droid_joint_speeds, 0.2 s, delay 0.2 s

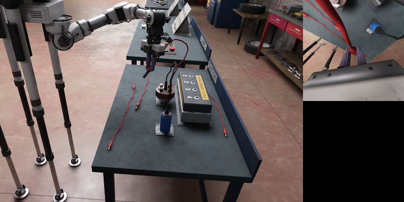R joints -35 109 83 96 -115 -92 -112, 715 -159 1062, -7 -8 -99, 75 -66 0, 18. Torso joints 642. Base. Camera 732 -1163 1502, 0 85 -53, 100 4 6

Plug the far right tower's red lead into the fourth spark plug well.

[0.00, 0.07, -0.06, -0.21, 0.26, -0.16, 0.80, 1.00, 0.000, 0.000, 0.000, 0.00]
